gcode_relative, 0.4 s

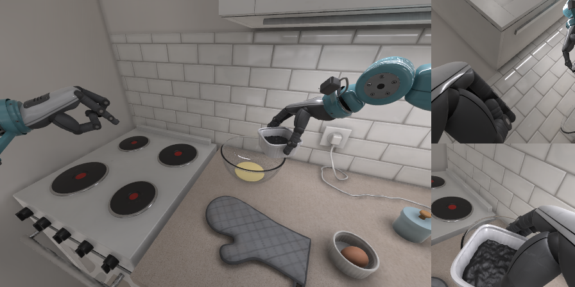R 547 -165 246, -6 47 -88, 99 13 0, 89, tips 15 -6 124, 20 100 125, 4 96 125. L 518 242 310, 51 -58 -63, -33 54 -77, 0, tips 21 -44 80, 17 -48 124, 6 -43 75. Base. Head 0 31. Camera 162 2 466, 85 0 -52, 0 -100 0

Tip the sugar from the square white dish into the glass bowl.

T1 G91 G1 X0.0 Y0.0 Z0.0 A0.0 B0.0 C0.0 S73.3
M100 (base) 8.2 24.5 0.5
